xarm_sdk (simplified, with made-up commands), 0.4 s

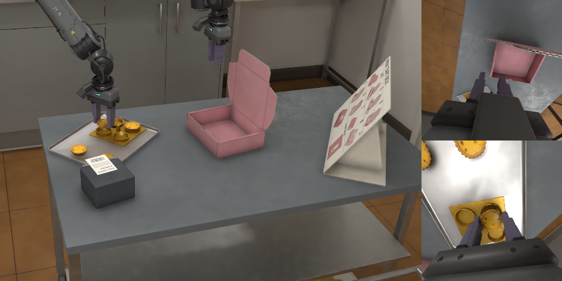R -12 -281 53, -1 0 -100, -100 -2 1, 45. L 242 5 240, 0 0 -100, 84 -54 0, 30. Base. Camera 1051 -1632 1006, -38 77 -51, 88 47 6
right.set_servo_cartesian([-11.9, -280.5, 52.5, 179.6, 0.0, -88.9])
right.set_gripper_position(408)
left.set_servo_cartesian([241.7, 5.2, 240.3, -179.8, 0.1, 57.3])
left.set_gripper_position(275)
base.move(0.0, 0.0, 0.0)

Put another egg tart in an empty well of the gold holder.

right.set_servo_cartesian([-11.5, -281.3, 32.5, 179.7, 0.1, -88.9])
right.set_gripper_position(543)
left.set_servo_cartesian([241.6, 5.1, 240.3, -179.8, 0.1, 57.3])
